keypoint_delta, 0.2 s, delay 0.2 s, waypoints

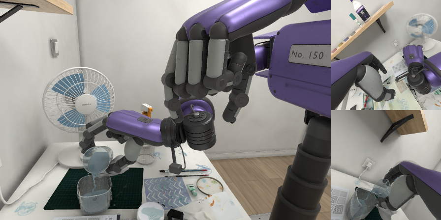R -187 359 531, -59 79 16, -76 -61 23, 71, tips 27 33 217, 41 131 219, 11 129 219, -18 75 98, -39 73 89. L 85 118 350, 0 100 0, 98 0 20, 54, tips 27 -26 218, 27 -136 219, 11 -76 128, -18 -70 114, -37 -69 103. Camera 1247, 2 33 95, 100 -7 0

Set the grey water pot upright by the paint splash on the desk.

R498497522493493456513521468t501515498i499493499m500492498r500500499l501500500 L500500500489500498511499503t500494499i500505499m500500503r500500502l501500502
